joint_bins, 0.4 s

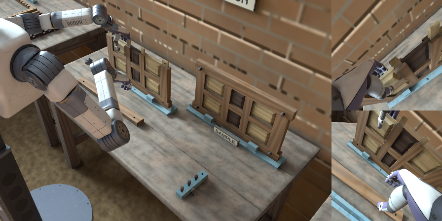R joints 16 30 -38 120 9 -85 52, 483 -138 120, 0 7 -100, 100 -8 0, 60, tips 15 9 124, 21 84 125, 4 84 125, -13 85 122, -28 87 109. L joints 69 11 -70 67 45 -67 37, 686 -14 213, -4 1 -100, -95 31 4, 29, tips 15 -24 124, 22 -69 125, 4 -68 125, -13 -67 122, -27 -68 109. Torso joints 740. Base. Camera -447 -1008 1098, 63 40 -66, 55 -84 1

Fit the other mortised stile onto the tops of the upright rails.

130 90 109 90 94 140 146 160 128 128 128 128 128 128 128 128 128 128 128 128 128 128 128 128 128 128 128 128 128 128 77 128 128 128 128 128 128 128 128 129 128 128 128 128 128 128 128 128 128 128
